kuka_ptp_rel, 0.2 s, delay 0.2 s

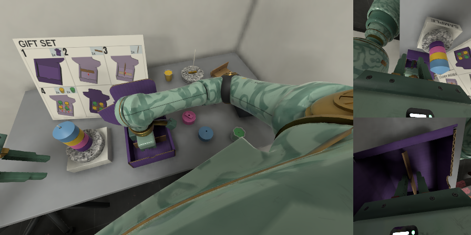R joints 58 23 -77 118 101 -129 58, 345 -60 30, 3 -2 -100, -96 27 -3, 24. L joints 64 64 -56 125 134 -97 -21, 357 192 174, -14 -49 -86, 96 -28 1, 30. Torso joints 346. Base. Camera 122 -36 518, 45 -28 -85, -53 -85 0

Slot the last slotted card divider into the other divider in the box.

R: PTP_REL {A1 7.55, A2 0.65, A3 -0.96, A4 3.74, A5 8.75, A6 -0.42, A7 5.27}
